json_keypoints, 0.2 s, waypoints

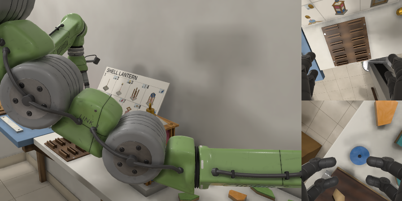R 530 -484 60, 0 0 -100, 59 81 0, 47, tips 19 -32 130, 18 31 130, -18 32 131, -18 -31 130. L 359 400 224, 0 0 -100, 0 -100 0, 126, tips 18 74 147, 18 -74 147, -18 -74 147, -18 74 147. Base. Camera 79 -736 561, 44 84 -30, 89 -46 1
{"right": {"points": [529.5, -484.0, 179.5, 509.8, -511.0, 59.5, 549.4, -456.6, 59.6], "thumb": [18.6, -31.8, 130.4], "index": [18.4, 31.5, 130.3], "middle": [-18.4, 31.8, 130.5], "ring": [-18.4, -31.2, 130.1]}, "left": {"points": [359.2, 399.4, 344.5, 359.0, 326.6, 224.3, 359.1, 472.7, 224.6], "thumb": [18.4, 74.0, 146.6], "index": [18.4, -74.1, 146.5], "middle": [-18.4, -74.1, 146.5], "ring": [-18.4, 74.1, 146.5]}, "base": [0.0, 0.0, 0.000]}

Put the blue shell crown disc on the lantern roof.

{"right": {"points": [536.0, -475.4, 167.8, 516.3, -502.8, 47.7, 555.9, -447.8, 47.8], "thumb": [18.6, -31.3, 130.3], "index": [18.4, 31.8, 130.4], "middle": [-18.4, 31.9, 130.4], "ring": [-18.4, -31.5, 130.2]}, "left": {"points": [358.7, 400.7, 344.2, 358.5, 327.7, 224.2, 358.6, 473.8, 224.2]}, "base": [0.0, 0.1, 0.000]}
